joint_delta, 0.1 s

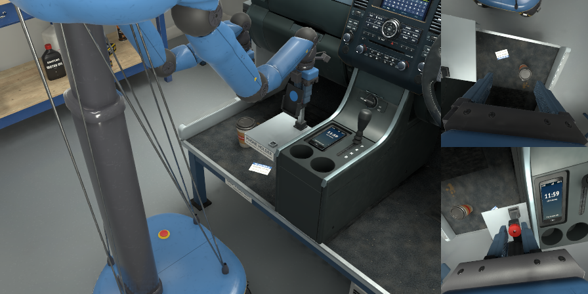R joints -13 29 71 0 -100 -164, 593 -98 130, -1 -1 -100, -5 -100 1, 30. L joints -8 16 90 0 -107 8, 527 151 131, 0 0 -100, 0 100 0, 88. Torso joints 652. Base. Camera -523 -1055 1051, 48 62 -61, 77 -64 -5

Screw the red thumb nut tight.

R500500500501499632470 B500500500
